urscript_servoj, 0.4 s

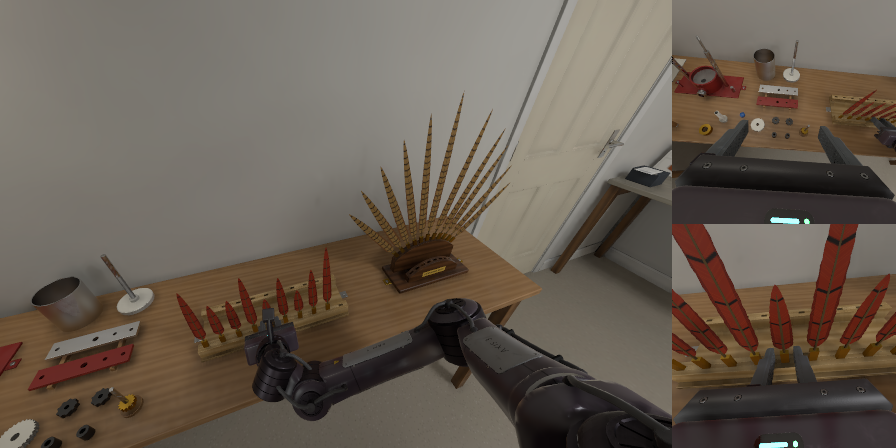R joints 52 23 -101 97 43 -72 -121, 551 5 52, 86 0 -50, 0 -100 0, 26. L joints 118 117 -79 138 -81 2 112, 387 419 326, 71 0 -71, 0 -100 0, 100. Torso joints 698. Base. Head -20 35. Camera 136 -28 646, 76 -28 -58, -34 -94 0
servoj([0.9037, 0.3953, -1.7651, 1.6948, 0.7451, -1.2490, -2.1062]) # right
rq_move(195) # right
servoj([2.0531, 2.0446, -1.3734, 2.4146, -1.4150, 0.0328, 1.9606]) # left
rq_move(22) # left
set_torso([0.698])
set_base([0.000, 0.000, 0.0000])
set_head([-0.3485, 0.6174])

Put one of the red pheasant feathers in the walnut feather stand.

servoj([0.9063, 0.3954, -1.7630, 1.6990, 0.7436, -1.2536, -2.1078]) # right
rq_move(239) # right
servoj([2.0529, 2.0453, -1.3739, 2.4140, -1.4144, 0.0329, 1.9594]) # left
set_base([0.000, 0.000, 0.0001])
